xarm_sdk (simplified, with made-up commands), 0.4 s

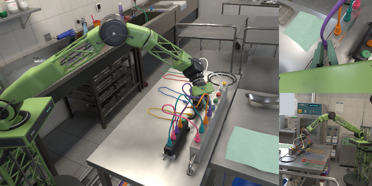R 1105 5 135, 25 -74 -63, -95 -32 0, 13. Base. Camera 887 -882 829, -11 84 -53, 99 6 -12
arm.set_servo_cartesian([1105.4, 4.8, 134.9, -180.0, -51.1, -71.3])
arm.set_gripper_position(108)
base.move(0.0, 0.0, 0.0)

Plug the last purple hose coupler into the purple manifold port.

arm.set_servo_cartesian([1105.1, 4.6, 107.6, -180.3, -50.8, -71.1])
arm.set_gripper_position(0)
base.move(-0.1, -0.1, 0.0)
